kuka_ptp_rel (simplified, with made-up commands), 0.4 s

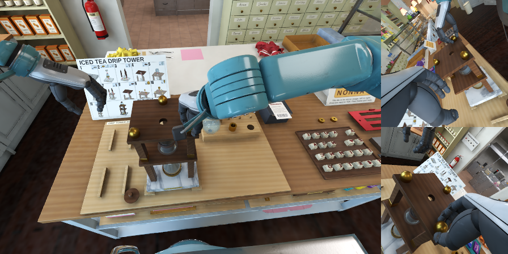R joints 96 29 -90 132 54 -86 86, 387 -36 1104, 1 1 -100, 95 31 2, 19, tips 14 31 124, 23 65 125, 6 64 125. L joints 95 60 -86 99 114 -66 -40, 466 231 1122, 0 0 -100, -26 97 0, 36, tips 16 -21 124, 24 -72 125, 6 -72 125. Torso joints 389. Base. Camera 118 -8 1439, 63 -6 -78, -10 -100 0

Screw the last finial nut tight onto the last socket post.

R: PTP_REL {A1 0.93, A2 -7.42, A3 -1.00, A4 -3.14, A5 2.41, A6 -12.29, A7 18.36}
R: GRIP(4.0)
L: PTP_REL {A1 -0.17, A2 -0.07, A3 -0.08, A4 -0.05, A5 -0.08, A6 0.16, A7 -0.06}
L: GRIP(35.5)
SET_torso({t1 1.4})
